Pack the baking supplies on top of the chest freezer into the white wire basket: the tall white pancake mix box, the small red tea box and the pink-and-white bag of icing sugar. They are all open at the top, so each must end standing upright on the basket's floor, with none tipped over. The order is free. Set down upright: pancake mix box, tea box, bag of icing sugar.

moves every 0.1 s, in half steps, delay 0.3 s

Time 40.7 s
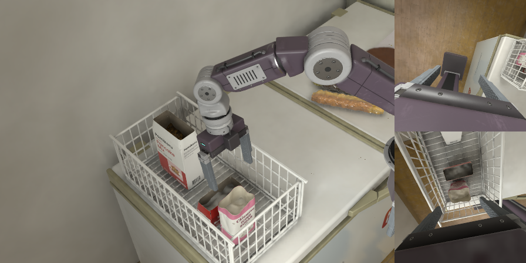C545 R496735445512599487575500566109e549648445 L586719376500600500433500575110e644624370

done
